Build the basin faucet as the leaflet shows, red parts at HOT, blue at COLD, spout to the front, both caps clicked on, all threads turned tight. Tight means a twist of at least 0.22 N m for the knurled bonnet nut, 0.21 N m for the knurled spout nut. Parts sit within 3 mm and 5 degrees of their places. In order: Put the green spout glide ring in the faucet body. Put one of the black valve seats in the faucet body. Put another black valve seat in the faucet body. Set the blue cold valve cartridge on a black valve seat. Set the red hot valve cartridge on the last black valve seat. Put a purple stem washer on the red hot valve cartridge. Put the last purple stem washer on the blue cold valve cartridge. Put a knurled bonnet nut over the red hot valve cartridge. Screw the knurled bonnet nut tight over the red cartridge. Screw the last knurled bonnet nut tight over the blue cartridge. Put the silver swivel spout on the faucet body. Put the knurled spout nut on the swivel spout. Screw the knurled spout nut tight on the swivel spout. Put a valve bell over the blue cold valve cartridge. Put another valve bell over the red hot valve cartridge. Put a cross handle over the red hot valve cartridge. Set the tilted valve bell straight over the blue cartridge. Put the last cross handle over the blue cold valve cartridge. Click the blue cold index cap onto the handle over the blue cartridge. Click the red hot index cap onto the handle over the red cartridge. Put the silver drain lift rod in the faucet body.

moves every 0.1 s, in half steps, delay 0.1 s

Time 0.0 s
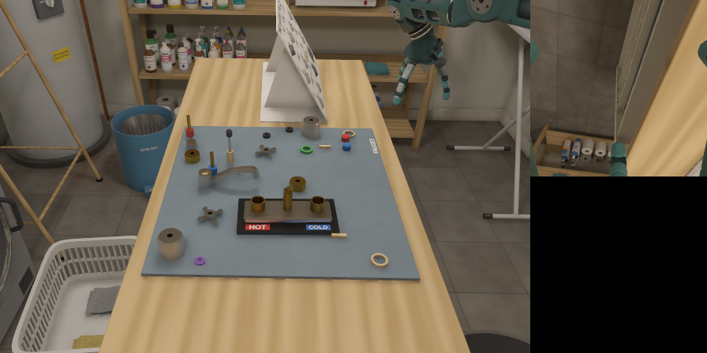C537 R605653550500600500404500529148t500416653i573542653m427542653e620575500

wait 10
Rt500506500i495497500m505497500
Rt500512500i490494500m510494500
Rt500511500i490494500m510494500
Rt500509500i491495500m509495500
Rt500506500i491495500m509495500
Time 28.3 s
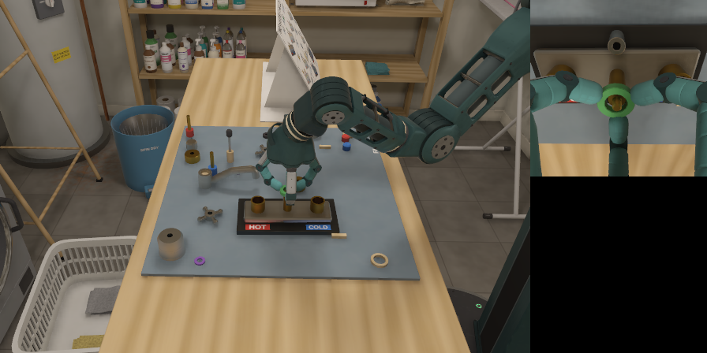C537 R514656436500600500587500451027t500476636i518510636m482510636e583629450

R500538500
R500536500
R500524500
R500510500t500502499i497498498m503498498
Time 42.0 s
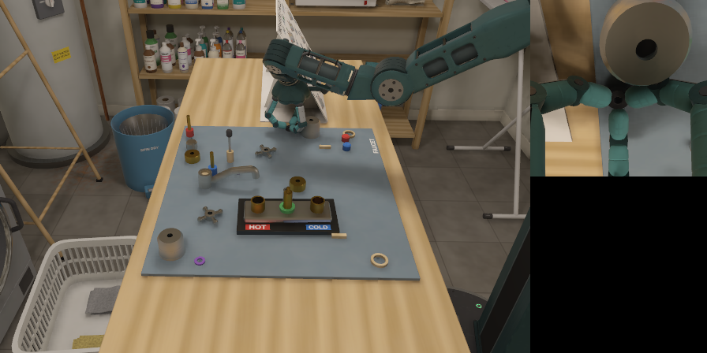C537 R517669526499600501452500412015t500484636i514508636m486508636e573620491

R509454454507472512500
R511466439506466508500
R511478431504464505500
R508486431503464500500
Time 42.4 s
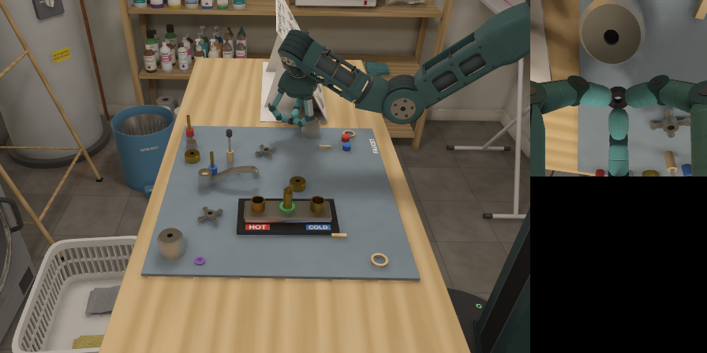C537 R519660517490599504469501405015t500484636i514508636m486508636e579628485

R509492433501464494500
R508494434499464493500
R508496434498464491500
R508496434498464491500
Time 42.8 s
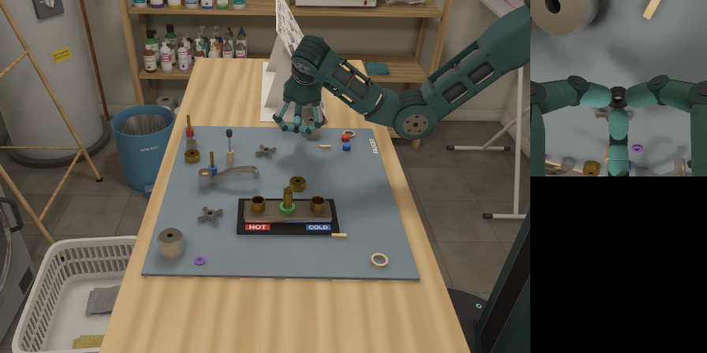C537 R521658502491600503497503400015t500484636i514508636m486508636e583632477

R508494434500466490500
R509494435500466490500
R507496437498464491500
R507496437499464496500
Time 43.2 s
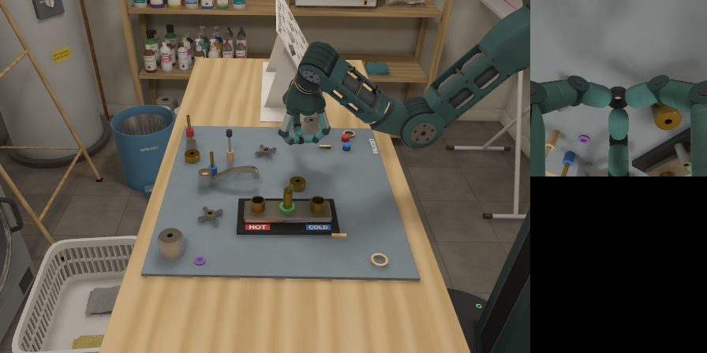C537 R523657487498600501523501403015t500484636i514508636m486508636e584634471

R509494435499464498500
R510494434500464500500
R508496434500462500500
R508496434500462500500
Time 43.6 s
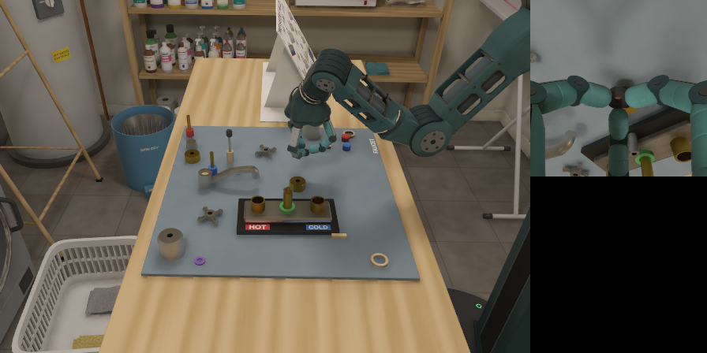C537 R525655471500600501553501415015t500484636i514508636m486508636e588636464

R509494435497464500500
R509494435497464500500
R509496435500464500500
R509496435500462500500
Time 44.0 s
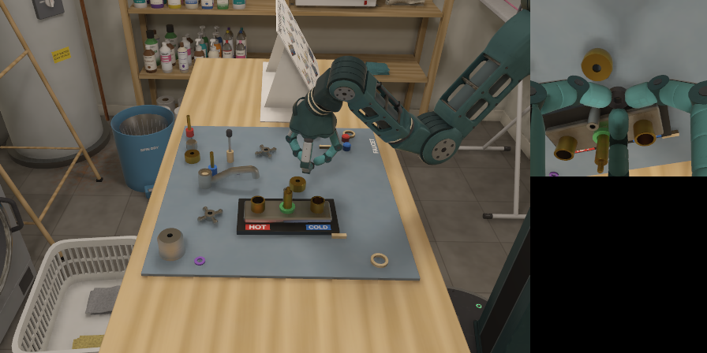C537 R526654458500600500572500431015t500484636i514508636m486508636e590636460

R509496435500462500500
R509496435500464500500
R507500440497468500500
R504510455497474500500
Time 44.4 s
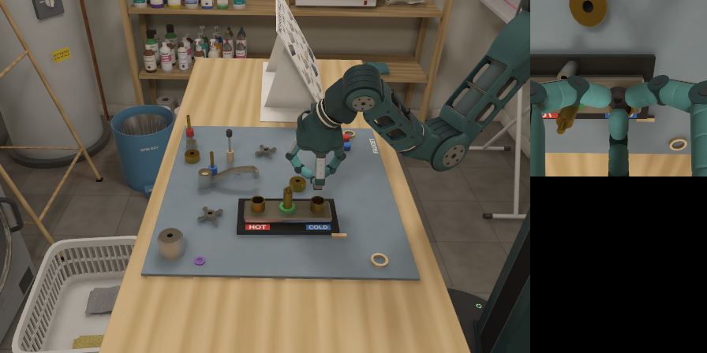C537 R528654444500600501589501454015t500484636i514508636m486508636e592637455

R504520473500482500500
R503514487
R500504497
hold
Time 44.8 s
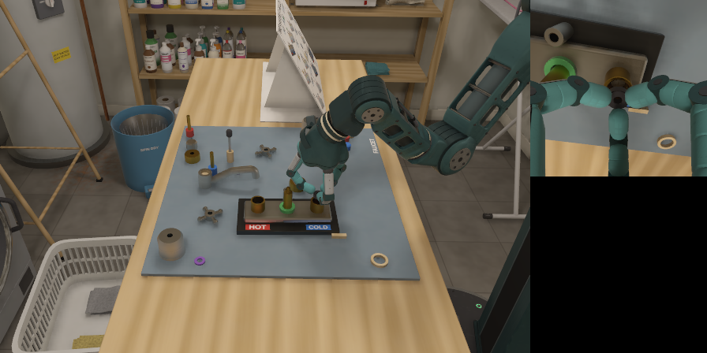C537 R529656437500600501594500467015t500484636i514508636m486508636e594638453

hold
R501506502
R501514502
R500514500
R500510500
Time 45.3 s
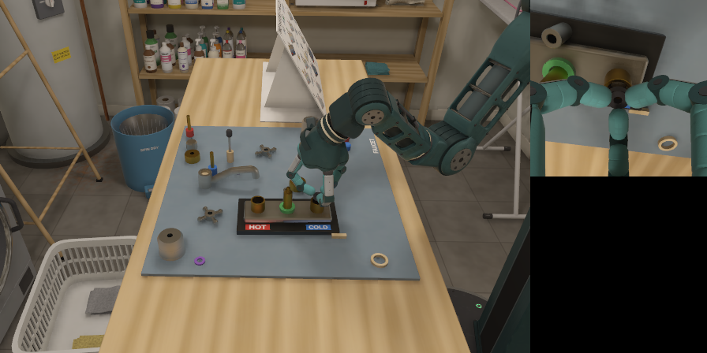C537 R529658437500600501594500467015t500484636i514508636m486508636e595638453

R500508500
R500506500t500502499i497498498m503498498
Rt500501499i499499499m501499499
Rt500499500i501500500m499500500
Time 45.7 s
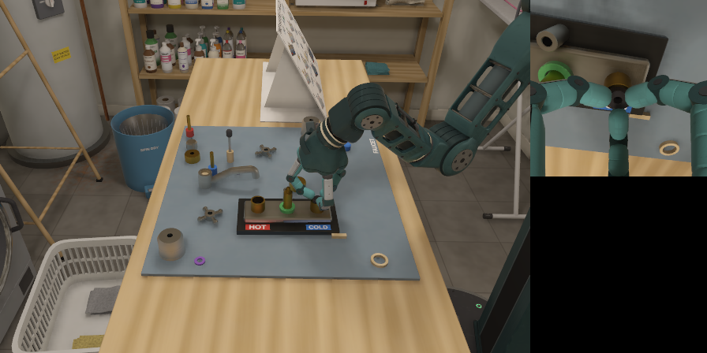C537 R529660437500600501594500467015t500484636i514508636m486508636e596639454

R500500500t500498500i501501500m499501500
Rt500497500i502501500m498501500
Rt500495500i505503500m495503500
hold
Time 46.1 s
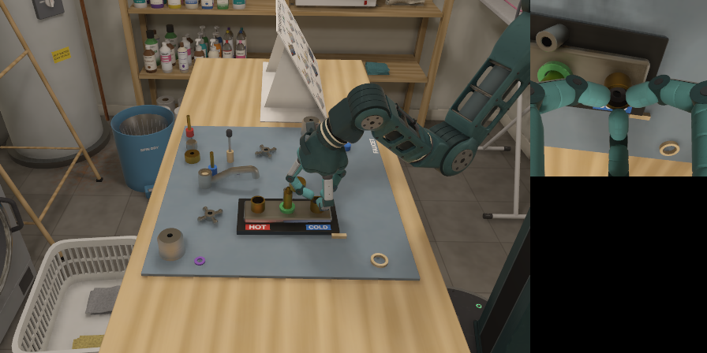C537 R529660437500600501594500467018t500482636i515508636m485508636e596639454

hold
hold
hold
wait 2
R495476504500502500500
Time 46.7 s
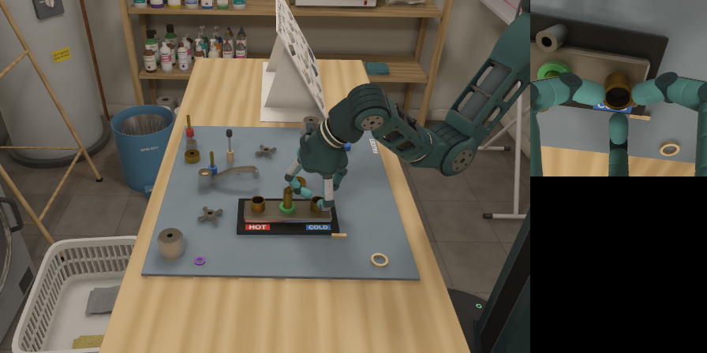C537 R529660437500600501594500467027t500478636i519511636m481511636e596639454

R485454510t500503500i498499500m502499500
R459450526500506503500t500502499i498499499m502499499
R435458544500508503500t500504498i496497497m505497497
R421470552501510502500t500499500i499500500m501500500
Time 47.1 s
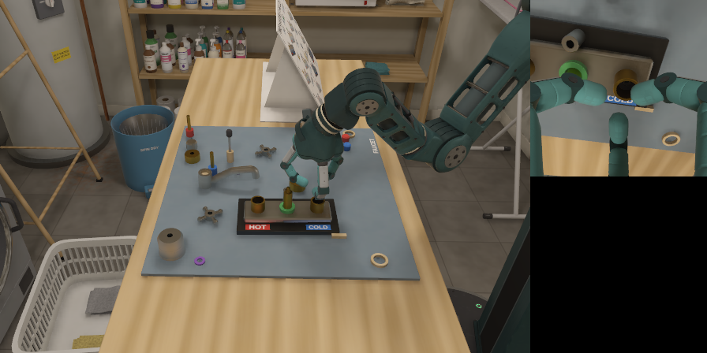C537 R525652439499600501593501464024t500480636i518510636m482510636e590635453

R417476556503510503500t500501500i498499499m502499499
R417480556501508504500t500500502i500500502m500500502
R418480555501508504500t500501500i499500500m501499500
R417478553501508504500t500503499i497498499m504498499
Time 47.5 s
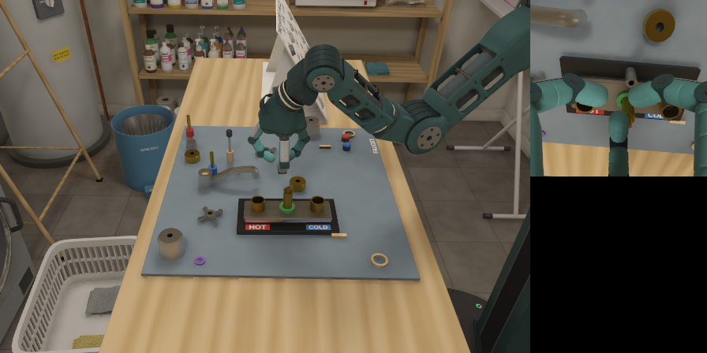C537 R507647451497600501591503458020t500481636i516509635m484509635e578626457

R415478555502506506500t500501500i500500501m500500501
R415480555502506506500m499501501
R418482555501506504500t500499501
R418484555501504504500
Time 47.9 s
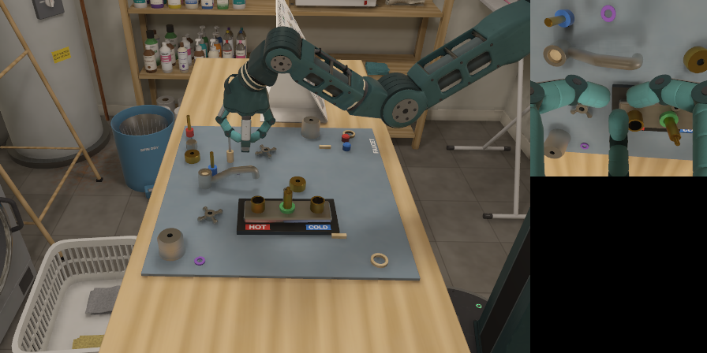C537 R486642465495600503588506453019t500482636i515509636m485509636e563609464

R422490550502502506500
R440506537
R462520523
R482516510
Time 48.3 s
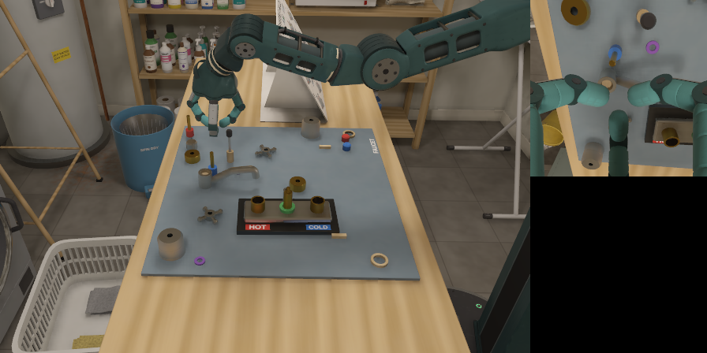C537 R473640475494600504587507451020t500482636i516509637m484509637e557595468

hold
hold
R500502497501500502500
hold
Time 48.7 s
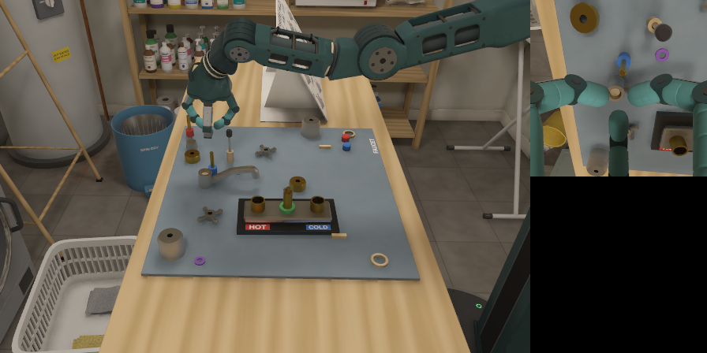C537 R470642476493600504587508451020t500482636i516509637m484509637e555592469

hold
R500500500
R500510500e500510500
R500526500e500526500
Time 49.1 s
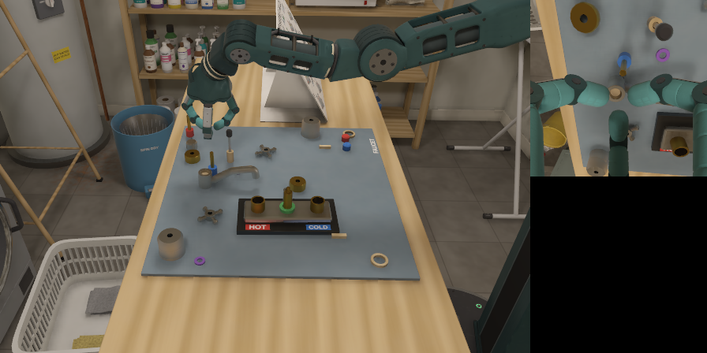C537 R470643476492600505587509452020t500482636i516509637m484509637e556593468

R500540500e500538500
R500544500e500542500
R500538500e500540500
R500524500e500530500
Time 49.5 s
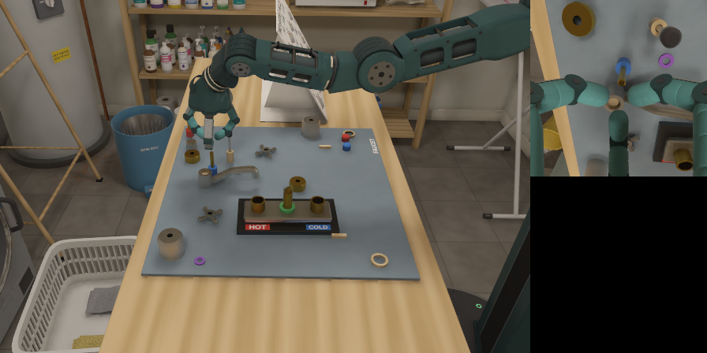C537 R470651476492600505587509452020t500482636i516509637m484509637e556600468

hold
hold
hold
hold
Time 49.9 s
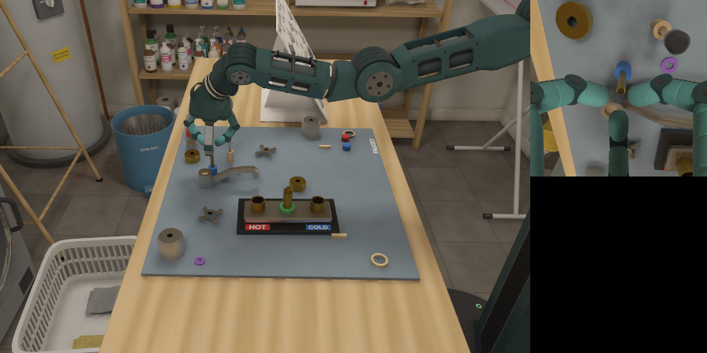C537 R470654476492600504587509451020t500482636i516509637m484509637e556604468

R500510500
R501518502500502500500
R503522500
R500522500
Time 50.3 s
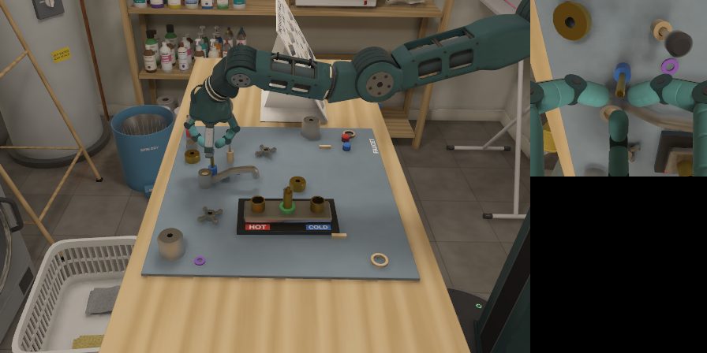C537 R470656476492600505587509451020t500482636i516509637m484509637e556604468

R500526500
R500524500t500503500i497498500m503499500
R500516500t500505500i495497500m504497500
Rt500505500
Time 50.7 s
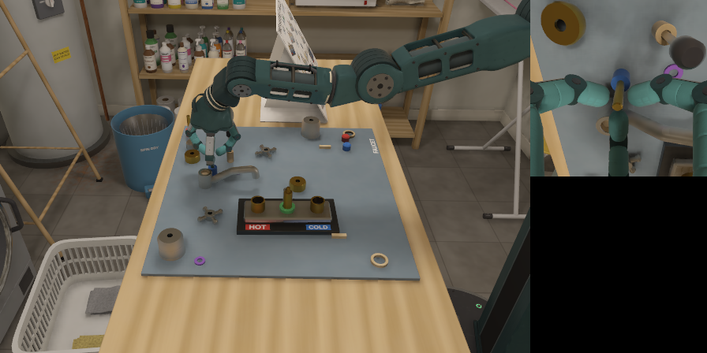C537 R470661476492600505587509451019t500482636i515509637m484509637e556605468

Rt500505500i495497500m505497500
Rt500504500i495497500m505497500
Rt500504500i495497500
Rt500500499i498499498m501499498
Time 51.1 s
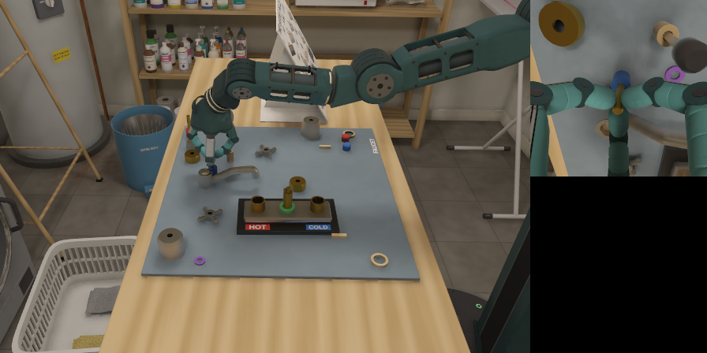C537 R470661476492600505587509451007t500488637i510506637m490506637e556605468

Rt500502497i496498496m504498496
Rt500504496i494496494m506496494
R500496500m507496495
R502472499
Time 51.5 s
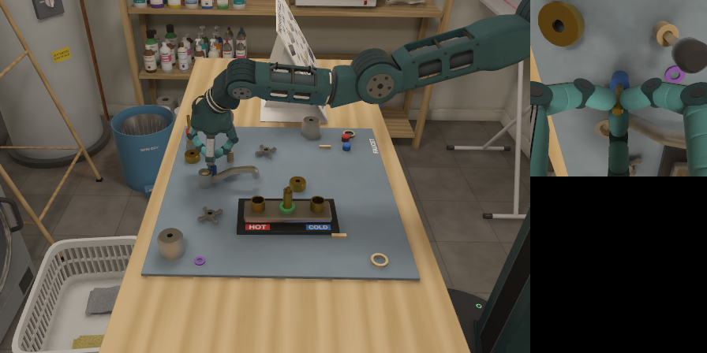C537 R470662476492600505587509451005t500489636i509505636m490506636e556605468

R507446496500498500500
R524434485500494500500
R542432473500492500500
R560444460499490498500
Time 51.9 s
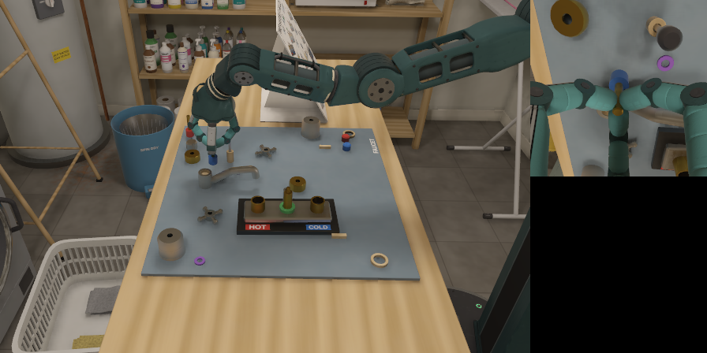C537 R473652474492600504587509452005t500489635i509505636m491505636e557609468

R576462447500486497500
R586478441500484497500
R589490439499484498500
R591498440500482497500
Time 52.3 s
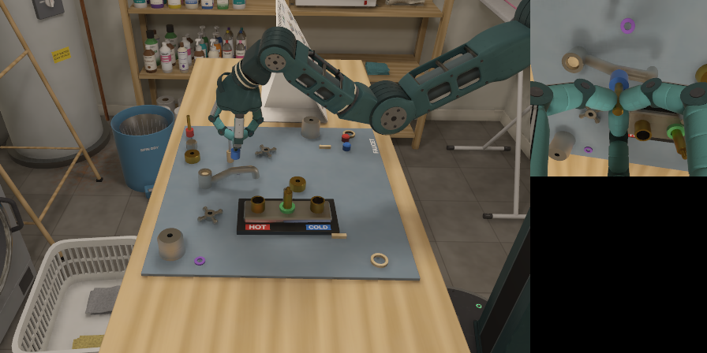C537 R488642464491600504592509461005t500489635i509505636m491505636e565622463

R591502440500482497500
R591504437500480497500
R589504439500480497500
R588504440499478498500
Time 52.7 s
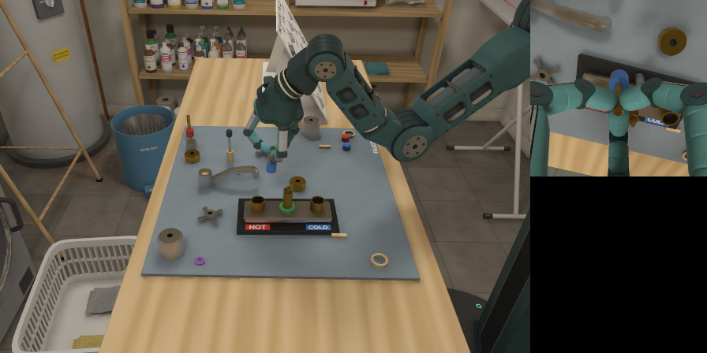C537 R508642450491600502596509474005t500489635i509505636m491505636e575634456

R586504441499478498500
R570514452500482497500
R545524470500488497500
R523520484
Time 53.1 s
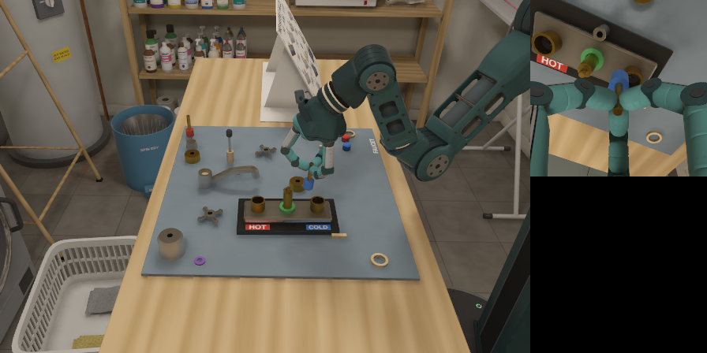C537 R526644438491600501599509489005t500489635i509505636m491505636e585641451

hold
hold
hold
R501504502499498496500
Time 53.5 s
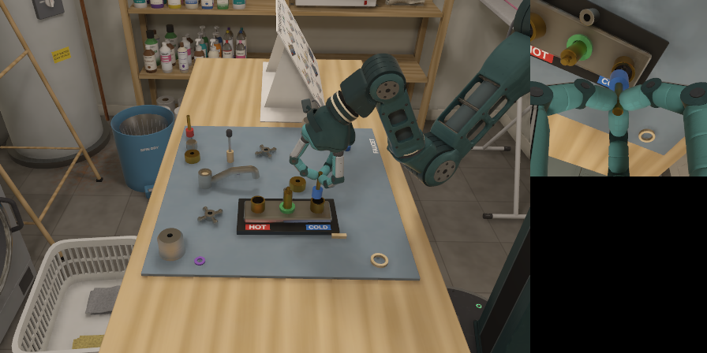C537 R529646436492600501599508491005t500489635i509505636m491505636e587643451

R503508503500498490500
R503508503
R501510502
R501514502
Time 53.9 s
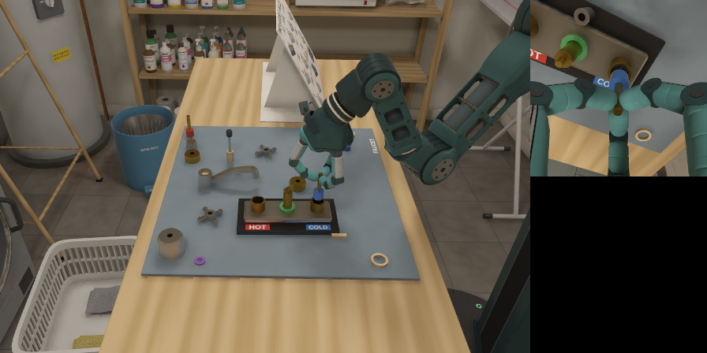C537 R529648437496600500600504492005t500489635i509505636m491505636e586643451

R500518500
R500518500i494496495m506496496
R500516500t500503499i495497497m504497497
R500512500t500501500i498499499m502499499
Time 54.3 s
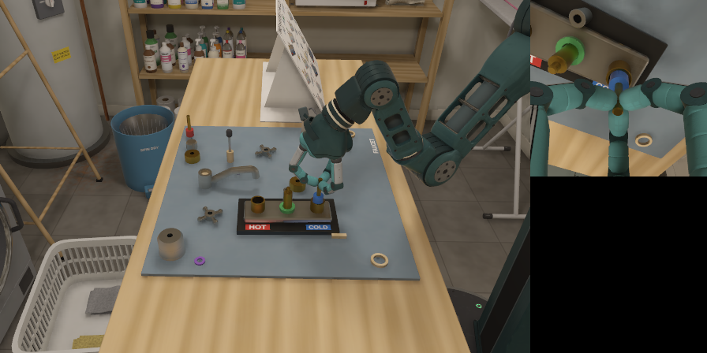C537 R529651437496600500600504492005t500489635i509505636m491505636e589645452

R500508500t500499500i501500500m499500500
Rt500499500i501501500m499501500
Rt500498499i502501499m498501499
Rt500497500i502501500m498501500
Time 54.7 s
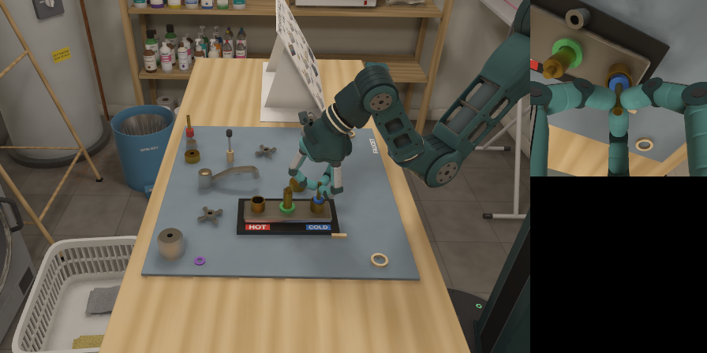C537 R529653437496600500600504492007t500488636i510506637m490506636e590645453

Rt500497500i502501500m498501500
Ri503502500m498501500
hold
R500496500
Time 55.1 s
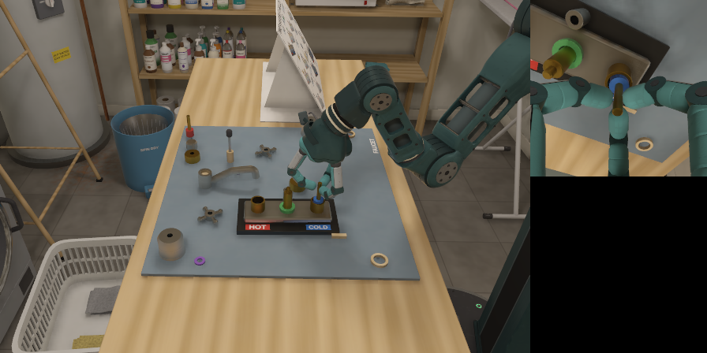C537 R529653437496600500600504492012t500485636i512507636m487507636e590646453

R500476500
R495456504500502500500
R478452524499506506500
R456460547499508508500t500497500i502501500m497502500
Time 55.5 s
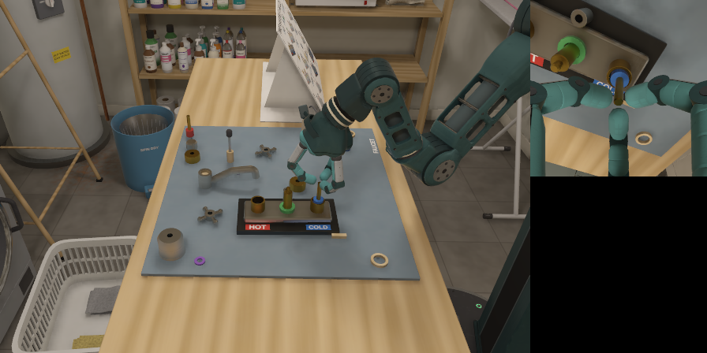C537 R528647438495600500599505491014t500485636i514508636m487508636e585642452

R440472563500512510500t500495500i504502500m496502500
R432480572500514513500t500496501
R429482574502512514500m498501501
R429484572502510514500
